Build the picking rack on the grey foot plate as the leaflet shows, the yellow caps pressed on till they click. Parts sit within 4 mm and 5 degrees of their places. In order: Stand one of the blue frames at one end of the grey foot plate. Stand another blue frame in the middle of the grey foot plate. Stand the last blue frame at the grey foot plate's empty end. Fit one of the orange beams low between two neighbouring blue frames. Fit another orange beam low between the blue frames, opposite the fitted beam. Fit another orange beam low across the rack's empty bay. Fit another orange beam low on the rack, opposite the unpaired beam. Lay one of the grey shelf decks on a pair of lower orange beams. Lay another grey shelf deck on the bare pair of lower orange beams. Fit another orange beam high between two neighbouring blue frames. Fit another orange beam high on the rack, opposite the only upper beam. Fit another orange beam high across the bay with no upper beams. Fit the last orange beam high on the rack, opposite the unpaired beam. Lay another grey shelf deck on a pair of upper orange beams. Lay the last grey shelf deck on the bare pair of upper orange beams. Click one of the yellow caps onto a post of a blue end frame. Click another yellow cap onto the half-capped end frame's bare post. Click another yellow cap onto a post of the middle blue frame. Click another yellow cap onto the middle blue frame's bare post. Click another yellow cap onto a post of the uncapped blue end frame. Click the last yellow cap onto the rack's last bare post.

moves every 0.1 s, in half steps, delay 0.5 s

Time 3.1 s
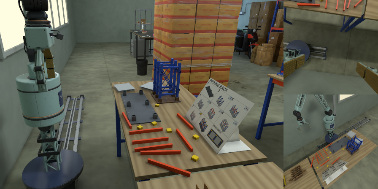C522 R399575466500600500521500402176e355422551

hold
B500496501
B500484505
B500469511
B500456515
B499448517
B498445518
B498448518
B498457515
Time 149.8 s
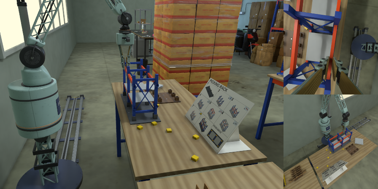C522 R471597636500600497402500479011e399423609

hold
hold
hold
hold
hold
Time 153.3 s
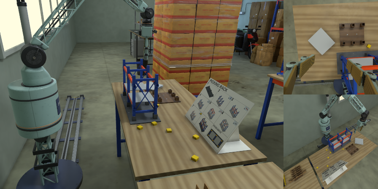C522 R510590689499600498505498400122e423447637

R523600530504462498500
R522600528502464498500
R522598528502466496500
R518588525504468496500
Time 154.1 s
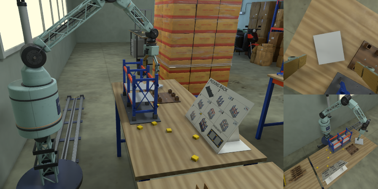C522 R520629702498600499559500419168e442474652

R502520506502494498500
hold
R502502500
hold
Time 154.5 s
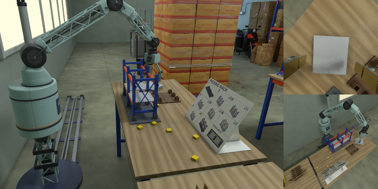C522 R524646706499600499575500434168e448487657

R500500500
hold
hold
hold
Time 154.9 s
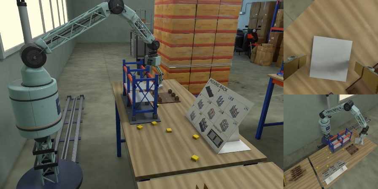C522 R525651708500600500579500438168e449491659

R498500502
hold
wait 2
R500510500
R500522500
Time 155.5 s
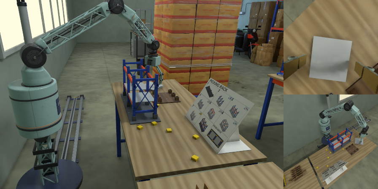C522 R525651708500600500579500438168e449491659

R500532502
R500532502
R500524502
R500514500
hold
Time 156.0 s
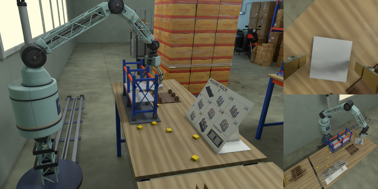C522 R525651708500600500579500438168e449491659

hold
R500500500
R500500500500500500472
hold
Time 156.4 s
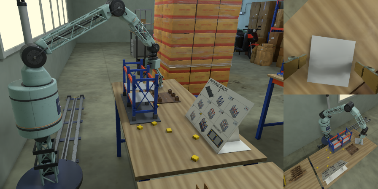C522 R525658708500600500579500438168e451495660

hold
hold
hold
hold
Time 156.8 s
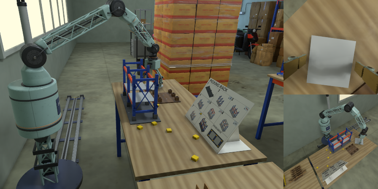C522 R525658708500600500579500438168e451495660

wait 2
R500486500
R500470500500498500500
R498442496500496500500
R497422492500496500500
R497406486500492500500
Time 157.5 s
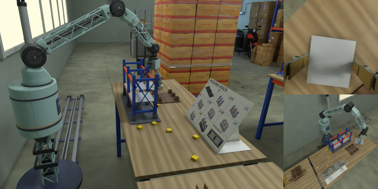C522 R525658708500600500579500438151e451495660

R499396482498490502500
R496394478498488502500
R496392476498488502500
R494394476498488502500
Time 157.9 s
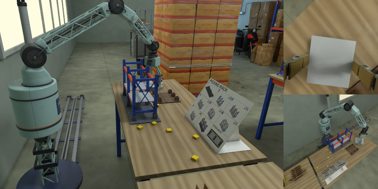C522 R525650708501600500580500440151e449491659

R496394476498488504500
R494394472498486504500
R494394470498486502500
R493396468498484502500
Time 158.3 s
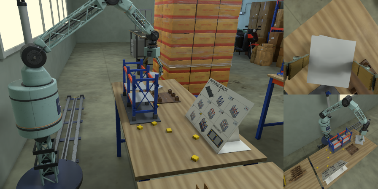C522 R524628704501600501584499446151e443476653

R491398465498484502500
R486404455498482502500
R479412444498480502500
R470436426498478502500
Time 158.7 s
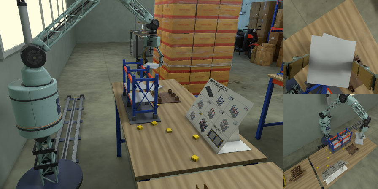C522 R522606699501600501589500455151e436463646

R462462411498476502500
R458484403498476502500
R454494402496478502500
R454500402496480502500
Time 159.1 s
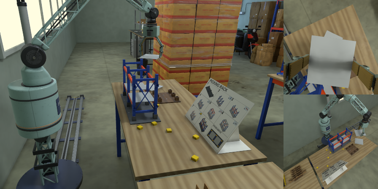C522 R520585690501600501594499467151e427451638

R454500402496480502500
R451498400496478504500
R452498402496478504500
R454508406496478502500
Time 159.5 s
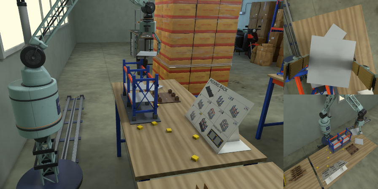C522 R512578672502600502599499484151e418439626

R455522413496478502500
R462540435496482502500
R470552456496486502500
R478552476496488502500
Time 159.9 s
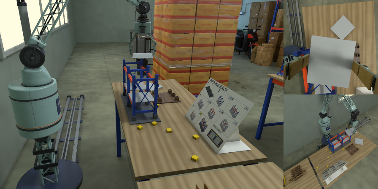C522 R501578651501600502600499500151e409430614

R485542487496492500500
R489528493498496500500
R494518497500498500500
R498508498500498500500
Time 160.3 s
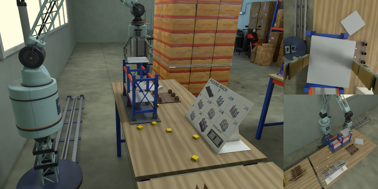C522 R493584634501600502599499515151e404425605

hold
R500500500
hold
hold
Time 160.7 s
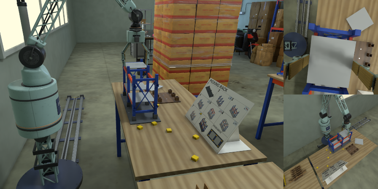C522 R489592632500600500598500520151e407427606

R500506500
R500514500
R500520500
R500518500
R500516500
